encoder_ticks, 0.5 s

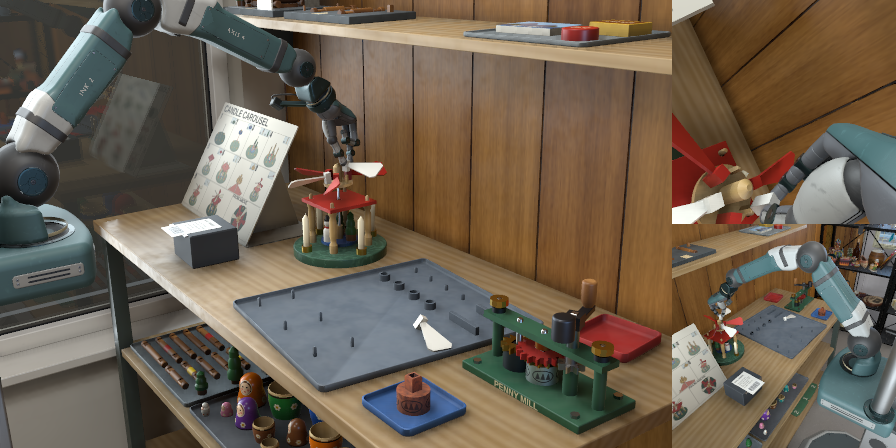R joints -4 34 84 23 -20, 727 51 218, 7 -20 -98, 94 34 0, 1, tips 16 35 124, 16 57 125, 6 45 63. Torso joints 637. Base. Camera -173 -1428 637, 48 82 -31, 86 -51 -3
2002,2438,3004,2309,1823,1,16,35,124,16,57,125,6,45,63,637,0,0,2048

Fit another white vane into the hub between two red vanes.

2000,2440,3029,2270,1796,0,17,47,121,18,45,121,6,45,63,637,0,0,2048
